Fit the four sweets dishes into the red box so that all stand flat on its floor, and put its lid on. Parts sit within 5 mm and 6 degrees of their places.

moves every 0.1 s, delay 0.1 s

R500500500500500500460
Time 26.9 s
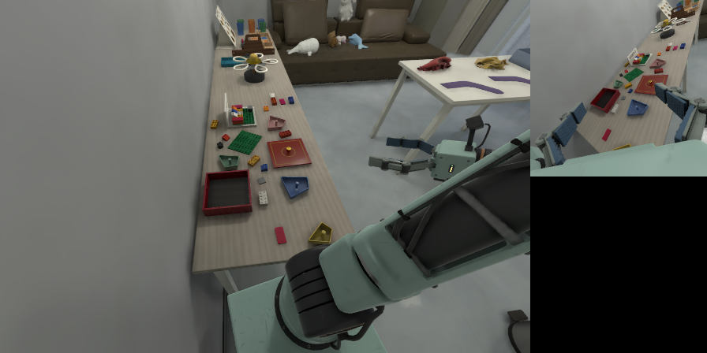C550 R576592353427533559567521571138e569511280 E482550

R497505503500501499460
R491513507499502496460
R483522513498504493460
R476531518497506491460
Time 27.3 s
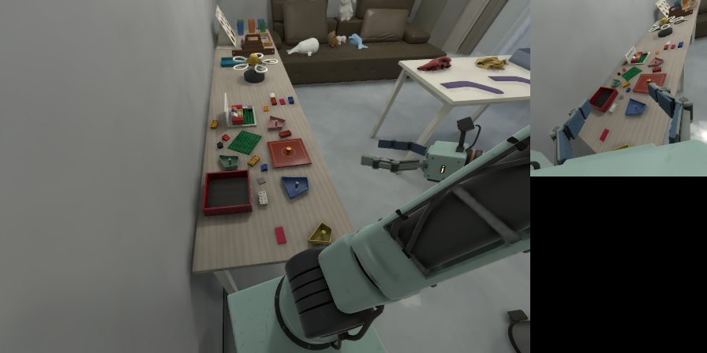C550 R573596355429537561569519570112e568511280 E482550

R473537521496507490460
R472539523495507489460
R472539523494507489460
R472539522494507489471
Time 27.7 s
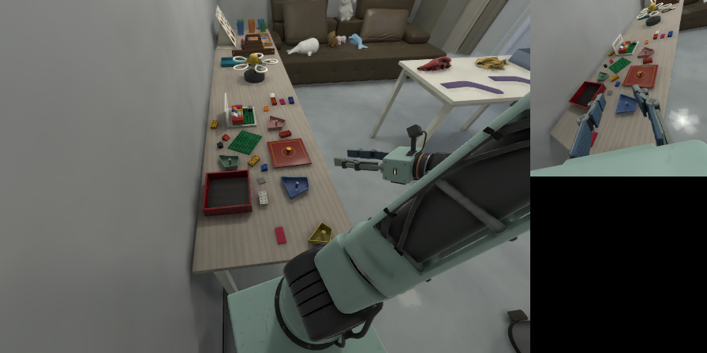C550 R561612364442550564578512561054e562508284 E482550

R472540522494507490500
R472540523494506490500
R472541522493506490500
R473542521493506491500e506510524
